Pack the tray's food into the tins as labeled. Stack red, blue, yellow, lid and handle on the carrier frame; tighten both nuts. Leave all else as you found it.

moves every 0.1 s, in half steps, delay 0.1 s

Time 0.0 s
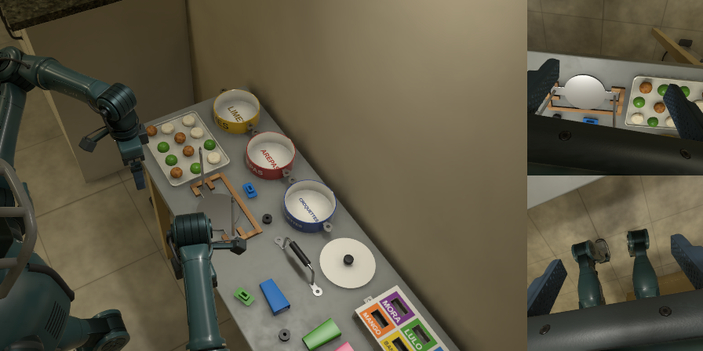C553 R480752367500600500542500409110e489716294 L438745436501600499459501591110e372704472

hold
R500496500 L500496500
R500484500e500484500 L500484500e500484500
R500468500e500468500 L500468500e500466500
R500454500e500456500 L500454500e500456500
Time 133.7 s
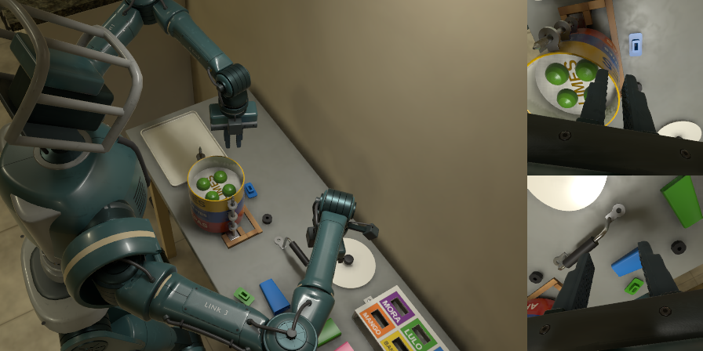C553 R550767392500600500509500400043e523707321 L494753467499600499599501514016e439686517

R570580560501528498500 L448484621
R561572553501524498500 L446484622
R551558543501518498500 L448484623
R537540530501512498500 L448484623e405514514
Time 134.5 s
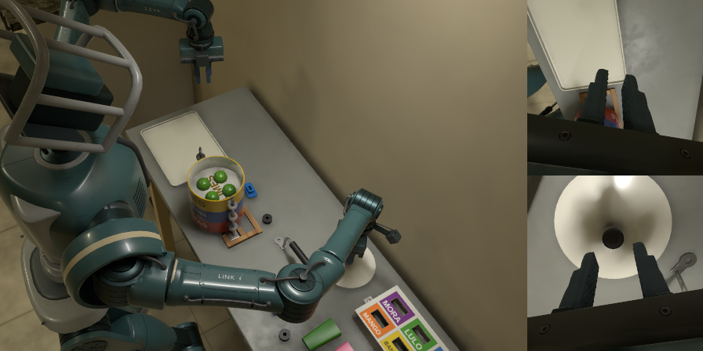C553 R569790409500600501483501402038e527719348 L472746517501600499599500514016e397694529

L481494543
L490496523
hold
hold
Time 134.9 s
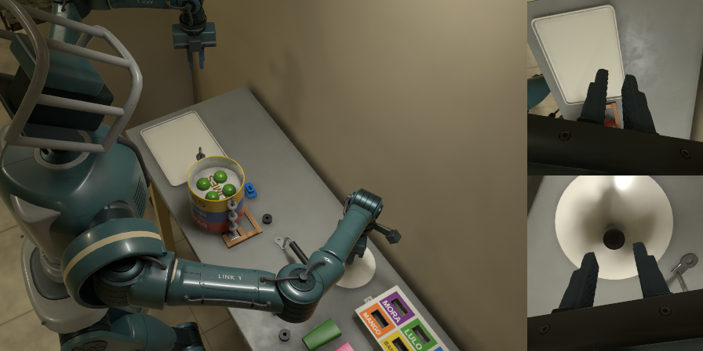C553 R569790409501600501483501402038e527719348 L467745528500600499599500514016e392696529

hold
hold
R506516499
R511532498
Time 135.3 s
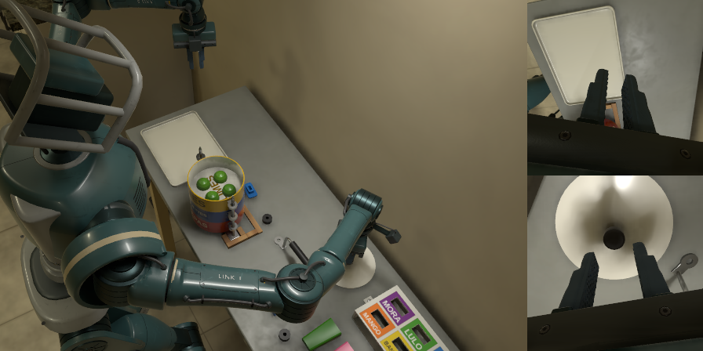C553 R569790409501600501483501402038e527719348 L467745528500600500599500514016e392696529

R508542499
R503542500
R500534500
R500524500
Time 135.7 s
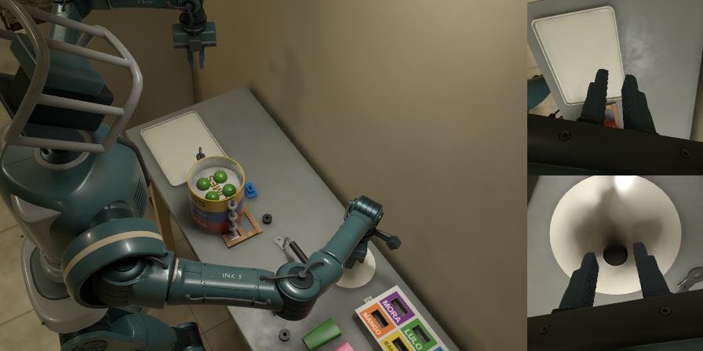C553 R571797409501600501483501402038e527722350 L467745528500600500599500514016e392696529

R500512500
hold
hold
R500500500500500500462
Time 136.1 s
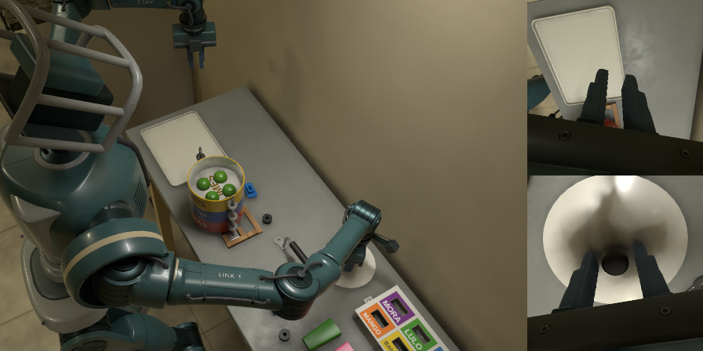C553 R571801409501600501483501401038e526724351 L467745528500600500599500514016e392696529

hold
hold
hold
hold
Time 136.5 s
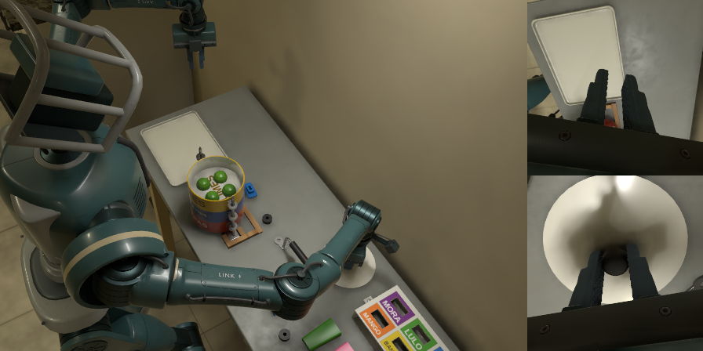C553 R571801409501600501483501401024e526724351 L467745528500600500599500514016e392696529

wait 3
R499482502
R498462503
R488436516 L500500500
R472422531
R452422551
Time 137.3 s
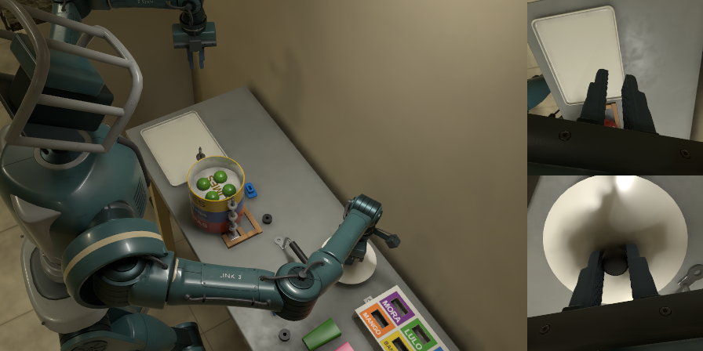C553 R570794410501600501483501402024e527721350 L467745528500600500599500514016e392696529

R434430568
R421436576
R416436572e503464537
R412438564 Le500500500
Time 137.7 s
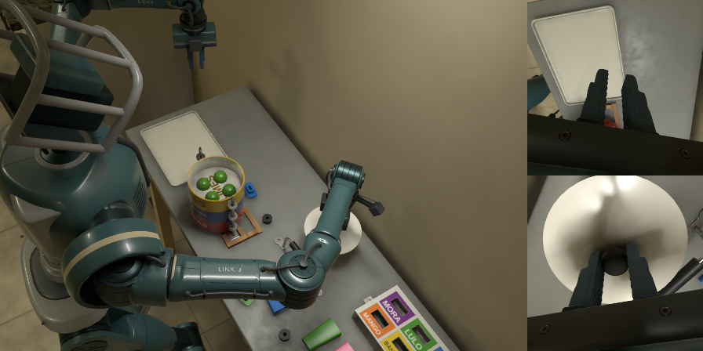C553 R557778423501600501483501401024e528714353 L467745528500600500599500514016e392696529

R409438559
R404436556
R403438550
R401438543
